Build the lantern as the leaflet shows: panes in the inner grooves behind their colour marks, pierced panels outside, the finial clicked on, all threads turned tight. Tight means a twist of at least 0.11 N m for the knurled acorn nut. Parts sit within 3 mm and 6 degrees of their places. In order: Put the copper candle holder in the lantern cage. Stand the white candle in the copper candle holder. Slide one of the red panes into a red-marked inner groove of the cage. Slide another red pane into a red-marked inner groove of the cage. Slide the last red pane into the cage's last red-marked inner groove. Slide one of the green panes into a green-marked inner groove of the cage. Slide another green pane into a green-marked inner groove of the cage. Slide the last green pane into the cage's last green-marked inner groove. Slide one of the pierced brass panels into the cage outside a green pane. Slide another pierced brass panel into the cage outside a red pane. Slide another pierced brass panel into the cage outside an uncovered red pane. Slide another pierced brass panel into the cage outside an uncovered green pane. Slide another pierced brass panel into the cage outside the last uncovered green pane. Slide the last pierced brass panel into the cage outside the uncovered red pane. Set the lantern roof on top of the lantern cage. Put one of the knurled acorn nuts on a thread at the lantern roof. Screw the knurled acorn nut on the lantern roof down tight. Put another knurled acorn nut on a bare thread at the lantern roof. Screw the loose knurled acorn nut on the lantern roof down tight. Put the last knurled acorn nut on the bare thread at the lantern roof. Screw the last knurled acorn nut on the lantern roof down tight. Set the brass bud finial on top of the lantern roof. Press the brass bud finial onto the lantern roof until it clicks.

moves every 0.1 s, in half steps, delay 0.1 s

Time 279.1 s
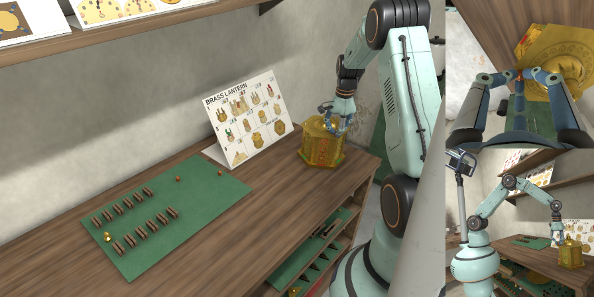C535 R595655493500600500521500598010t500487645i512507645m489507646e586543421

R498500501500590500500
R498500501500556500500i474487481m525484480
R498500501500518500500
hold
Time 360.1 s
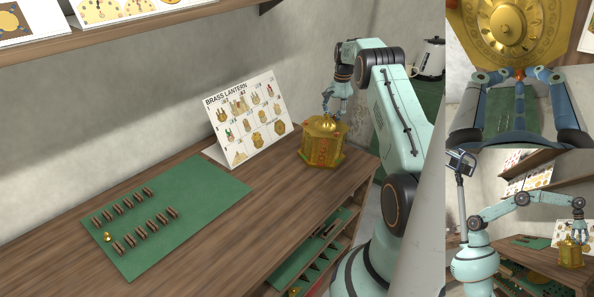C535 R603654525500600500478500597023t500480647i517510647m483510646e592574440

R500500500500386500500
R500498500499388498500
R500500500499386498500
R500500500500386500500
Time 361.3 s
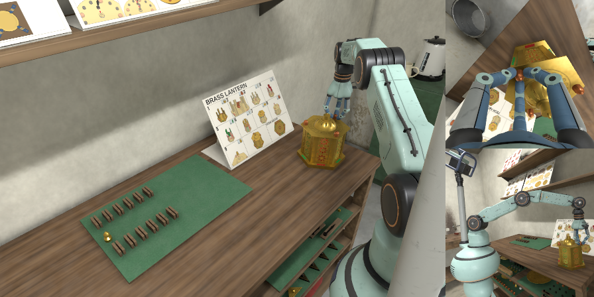C535 R603654525500600500455500411015t500485648i513508648m486508647e592575440

R498502501500500500500t500516491i480488487m520489487
Rt500517490i479487485m521488486
Rt500516491m520489487
hold
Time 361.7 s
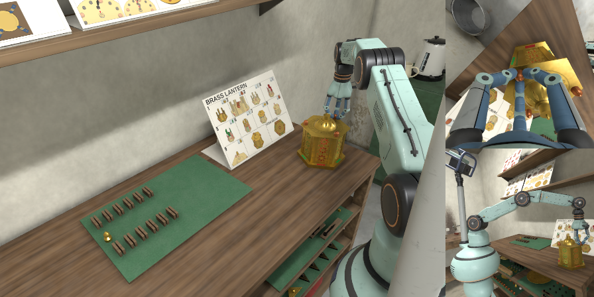C535 R603654525500600500457500410011t500486646i512507646m488507646e592575440

hold
R500500500500548500500
R500500500500596500500
R500500500500614500500
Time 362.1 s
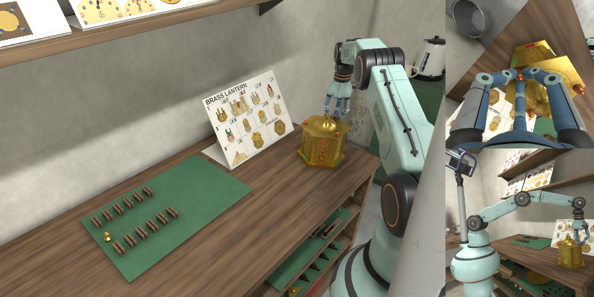C535 R603654525500600500444500417011t500486646i512506646m488508646e592575440

R500500500502614499500
R500500500502614499500
R500498500500616500500
R500500500500616500500i478489486m518487488
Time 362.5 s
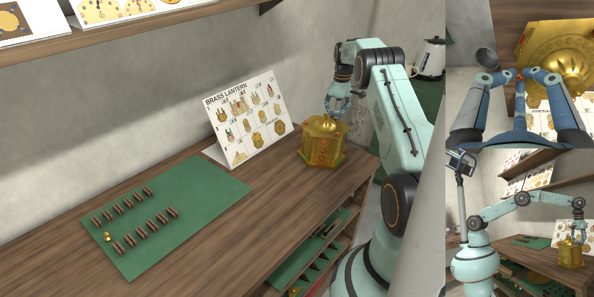C535 R603654525500600500400500500011t500486646i512506646m489508646e592575440

R500500500500614500500
R500498500500614500500
R500500500500614500500
R500500500502616499500
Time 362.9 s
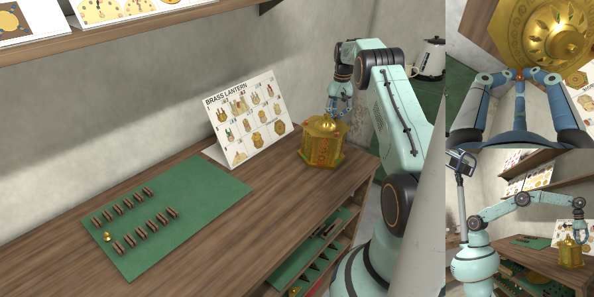C535 R603654525500600499427500568011t500486646i512506646m489508646e592575440

R500500500502614499500
R500500500501616502500
R500500500501614502500
R500500500500614500500
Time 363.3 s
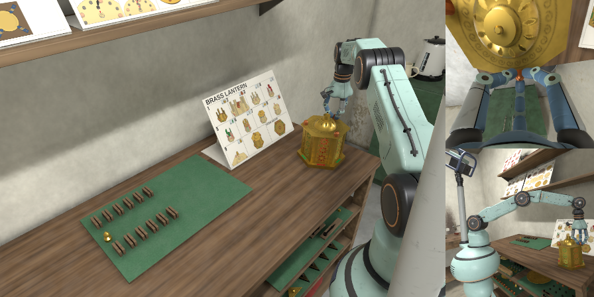C535 R603654525500600500506500600011t500486646i512506646m488508646e592575440

R500500500502614499500
R500500500502614499500
R500498500500616500500
R500500500500614500500
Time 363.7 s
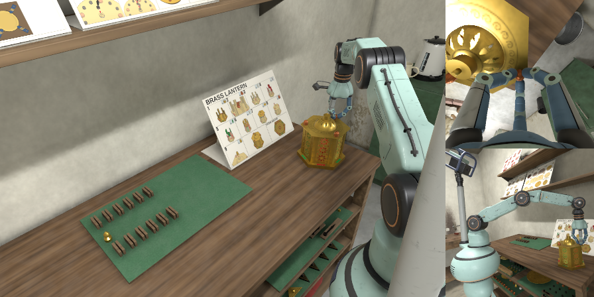C535 R603654525500600501580500560011t500486646i512506646m488508646e592574440

R500500500502614499500
R500498500502616499500
R500500500500614500500i478490486m518487487
R500500500500614500500
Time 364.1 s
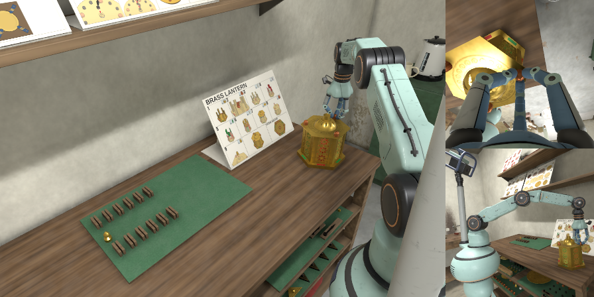C535 R603654525500600500597500477011t500486646i512506646m489508646e592574440

R500500500502616499500
R500500500502614499500
R500500500500608500500t500512494i483492490m514490491
R500500500500566500500t500504498i494497497m505496497
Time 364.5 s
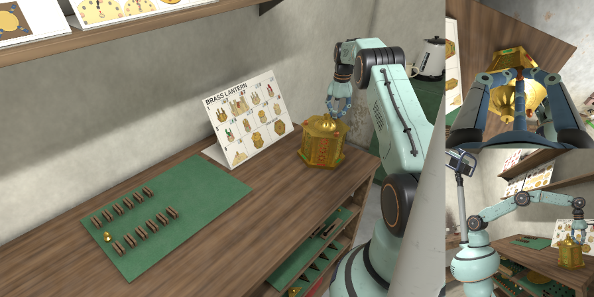C535 R603654525501600500546500411011t500486646i512507646m488507646e592575440

R500500500500516500500t500499500i501500500m499501500
R500500500500458500500t500497500i503502500m498501500
R500500500500412500500t500496500i503502500m497502500
R500500500500394500500
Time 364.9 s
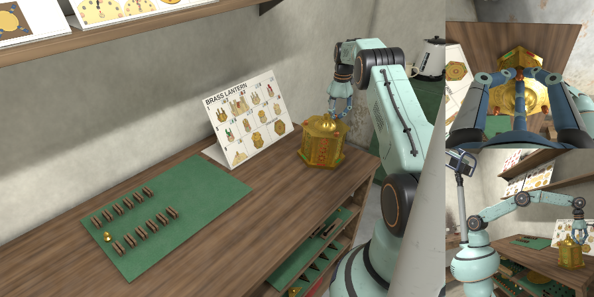C535 R603654525500600500540500408017t500483646i514508647m486508646e592575440

R500500500500392500500t500499500i502501500
R500500500498392501500t500499500i502501500m499500500
R500500500498392501500m499500500
R500500500500392500500t500499500m499500500
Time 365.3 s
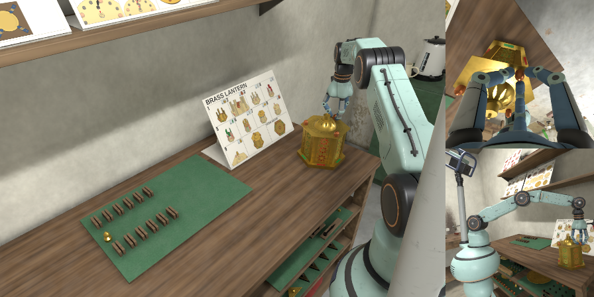C535 R603654525500600500595500468021t500481646i516509647m484510646e592575440

R500500500500392500500
R499500498498392501500
R500500500498392501500m499500500
R500500500500390500500
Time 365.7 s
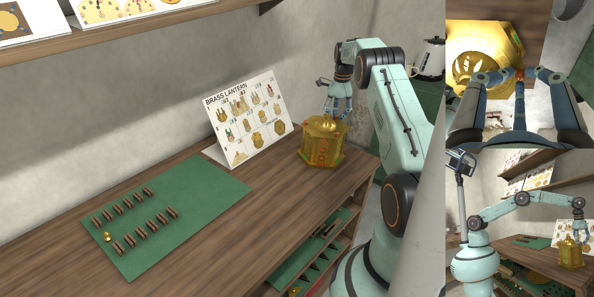C535 R603654525500600500593500538023t500481646i517510647m484510646e592575440

R500500500500392500500t500504500i495497500m503498500
R500500500498392501500
R500500500498398501500t500504500
R500500500500438500500t500504500i495497499m504498500
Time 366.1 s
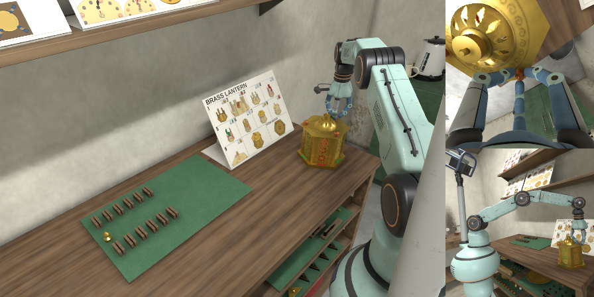C535 R603654525500600500535500594017t500483646i514508647m485509646e592575440

R500500500500478500500t500499500i499499499
Rt500503498i495497497m503498498
Rt500510495i487492492m511494493
Rt500513494i484489490m515492491
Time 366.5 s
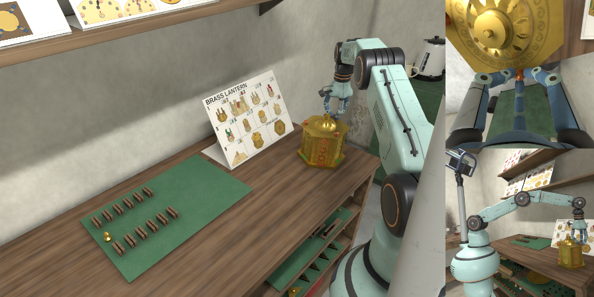C535 R603654525500600500507500600015t500484646i513508647m486507647e592575440

Rm514493492
R500500500500508500500t500513494i483488489m516491491
R500500500500546500500t500514492i481487487m518490489
R500500500502586499500t500515492i480487487
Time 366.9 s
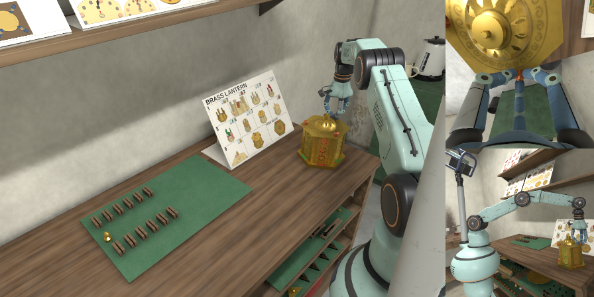C535 R603654525500600500514500599012t500486646i512507646m488507645e592575440

R500500500502604499500t500516492i478487486m519489488
R500500500500608500500t500518490i475487483m520487485
R500500500500610500500t500520488i472486480m522485483
R500500500500610500500t500521488i471485479m523484482
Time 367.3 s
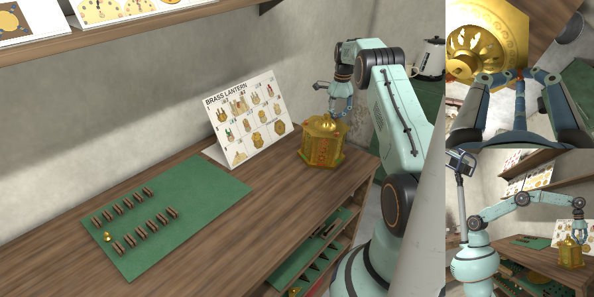C535 R603654525500600500580500560010t500487646i512506646m489508645e592575440

R500500500502608499500
R500500500502610499500t500520488
R500500500500608500500
R500500500500608500500
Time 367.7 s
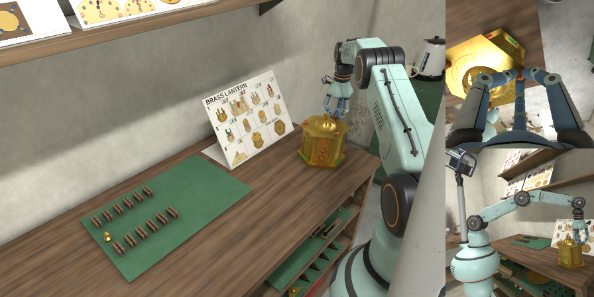C535 R603654525500600500598500482010t500487645i512506646m489507645e592574440

R500500500500608500500
R500500500502608499500
R500500500502610499500
R500500500500602500500t500516491i478489485m518487487
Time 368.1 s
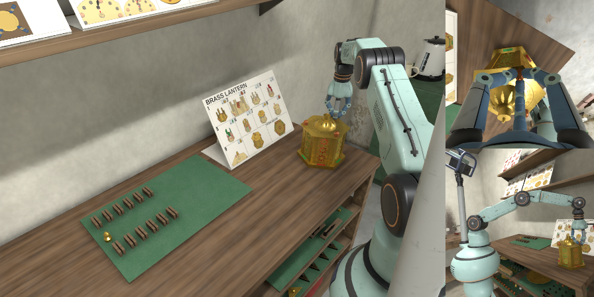C535 R603654525500600500554500416010t500487645i511506646m489507645e592574440

R500500500500564500500t500505497i492496496m506495496
R500502500500514500500t500499500i501500500m499501500
R500502500500456500500t500497500i503501500m498502500
R500502500498414501500t500497500i502501500m497502500
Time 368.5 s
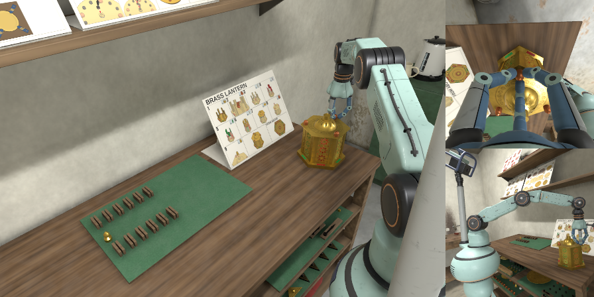C535 R603654525500600500525500403014t500485646i513507647m487508646e592574440

R500500500498396501500
R500500500500390500500m499500500
R500500500500390500500
R500500500500392500500
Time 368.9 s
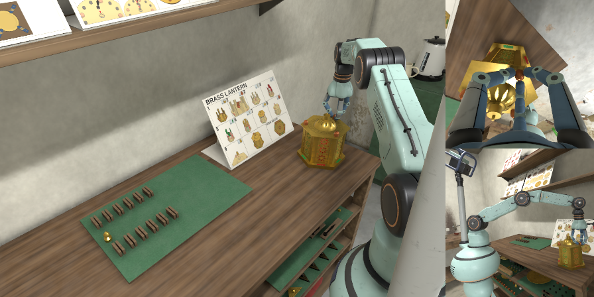C535 R603654525500600500586500448018t500483646i515508647m485509645e592575440

R500500500498392501500i502501500
R500500500498392501500
R500500500500390500500t500499500m499500500
R500500500500394500500t500498501i501501500m499501501
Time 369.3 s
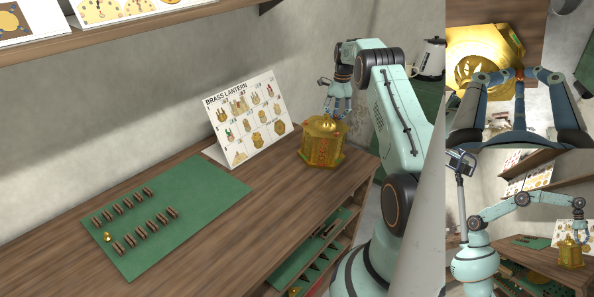C535 R603655525500600500596500528019t500483646i516509647m485509645e592575440

R500500500500392500500i501501500m498501501
R500500500498392501500t500503501i495498500m502499501
R500500500498392501500t500505500i495498500m503498500
R500500500500400500500t500505500i495497500m504498500
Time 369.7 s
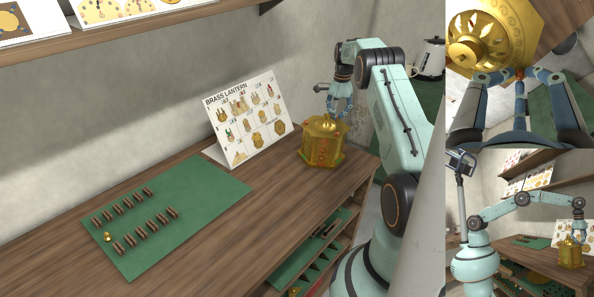C535 R603654525500600500545500589018t500483647i515508647m485509647e592575440

R500500500500436500500t500505500i499499500m504497500
Rt500504498i495496497m504498498
R500500500500496500500t500513493i484490490m515491491
Rt500517490i478486485m521488486
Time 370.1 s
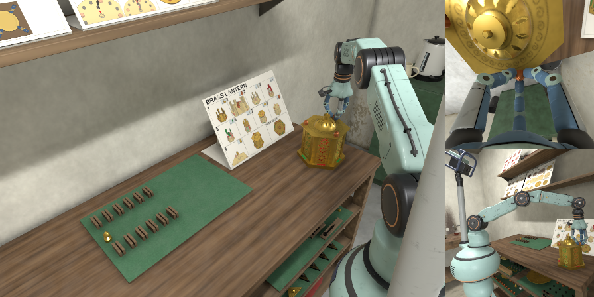C535 R603654525500600500508500600013t500485647i512508647m487508647e592575440

R500500500i480487486m520489487
hold
hold
Ri481488487
hold
R500502500
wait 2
R500502500500540500500
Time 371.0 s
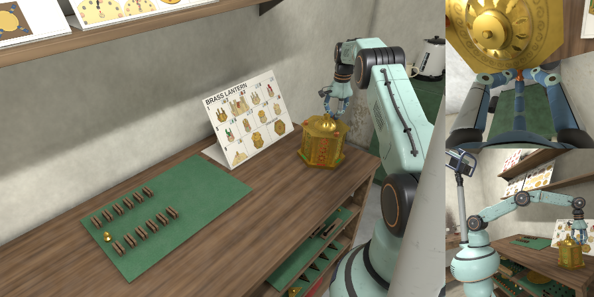C535 R603655525500600500508500600011t500487646i511507646m488507646e592574440

R500502500500582500500
R500502500500596500500t500516491i479487486m520488487
R500502500500590500500t500518489i476486483m522486484
R500502500500556500500t500521488i474485481m524485482
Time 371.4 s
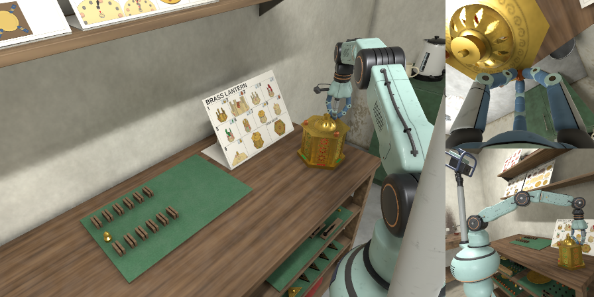C535 R603655525500600500554500584011t500487646i512507646m488508646e592575440

R500502500500520500500t500521487i472485479m525484480
hold
hold
hold
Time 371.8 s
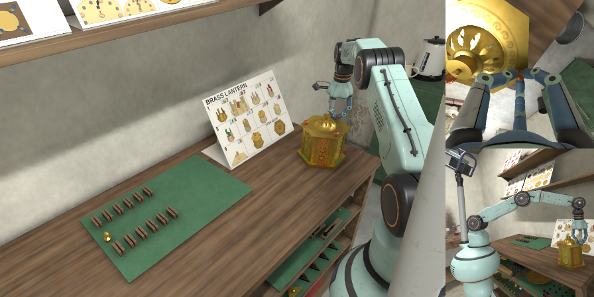C535 R603655525500600500573500568010t500487646i511507646m489507645e592575440

R501502502500540500500
R501502502500580500500
R500502500502594499500
R502502499502590499500
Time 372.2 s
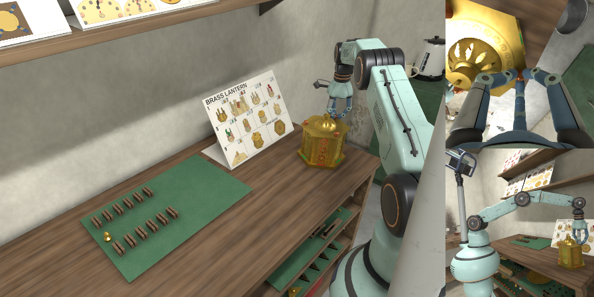C535 R603654525500600500590500544010t500487646i511507646m489507645e592575440

R502502499500556500500
hold
R501502502500502500500
hold
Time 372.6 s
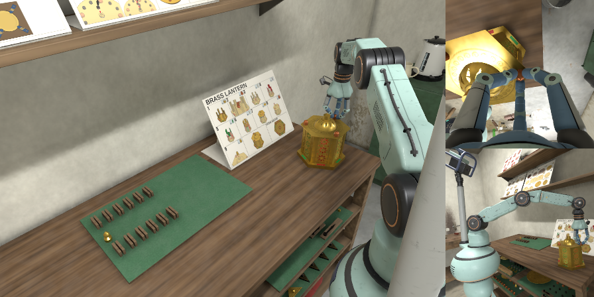C535 R603655525500600500600500502010t500487646i512507646m489507645e592575440

R500502500500500500500
hold
hold
R503502501500534500500
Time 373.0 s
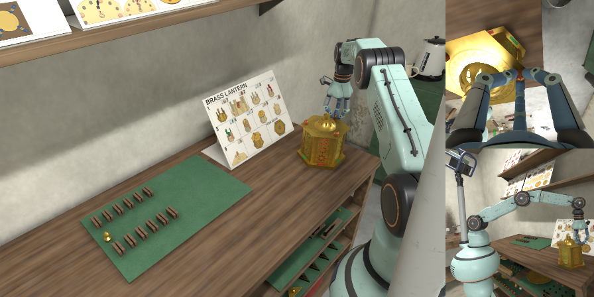C535 R603655525500600500600500502010t500487646i512507646m489507645e592575440

R503502501500570500500
R502502499500582500500
R500502500500578500500
R501502502500550500500i471487479m523483482
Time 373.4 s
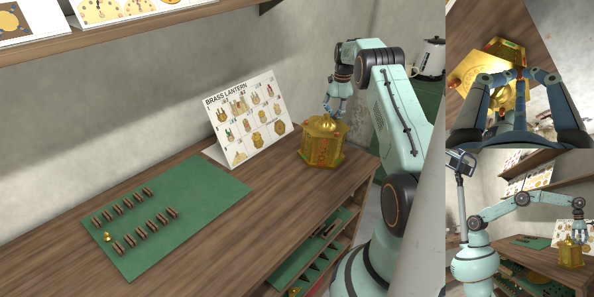C535 R603655525500600500589500455010t500487646i512505646m490508645e592575440

hold
R503502501i470489479m521481481
hold
R503502501500502500500
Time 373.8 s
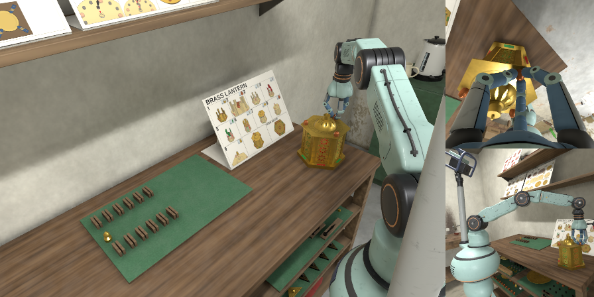C535 R603655525500600500582500442010t500487646i513505646m490508645e592575440

R503502501500518500500
R500502500500532500500
R500502500500524500500t501521488i469490479m521480482
hold
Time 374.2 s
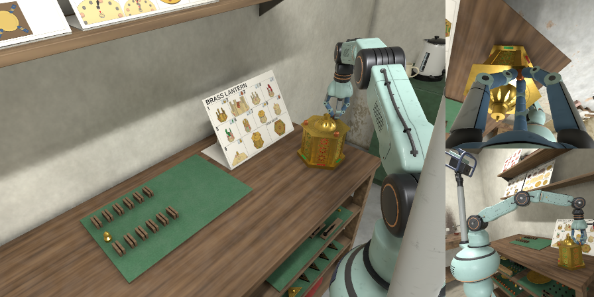C535 R603655525500600500572500431010t500487646i513505646m490508645e592575440

hold
Rt501516491i476492485m516484487
Rt500506497i491497496m506494496
Rt500499500i501500500m499500500
Rt500497500i502502500m497501500
Rt500496500i503502500m496502500
hold
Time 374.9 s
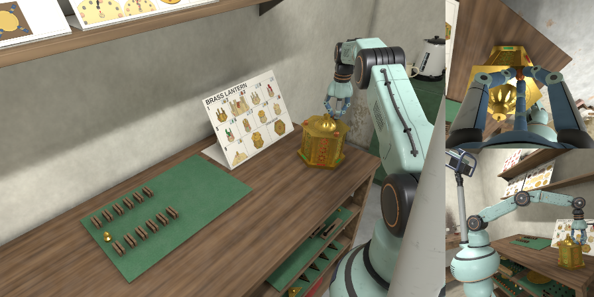C535 R603655525500600500571500430017t500483646i516507646m487510645e592575440

hold
Rt500499500i501502500m498500500
Rt500498500i501502500m498500501
Ri501502500m497499501
R500498500
R500486500i500501500
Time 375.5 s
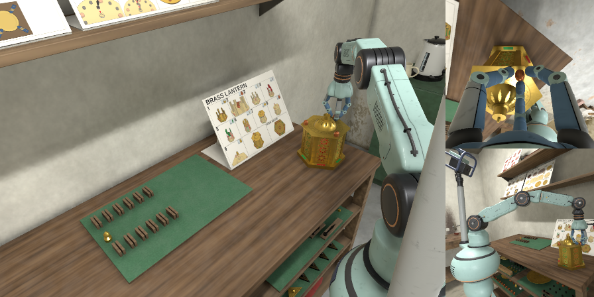C535 R603655525500600500571500430023t500480646i518509647m484510646e592575440

R500470500
R503448501
R499432498t500493500i505503500m494504500
R485438491500496500500
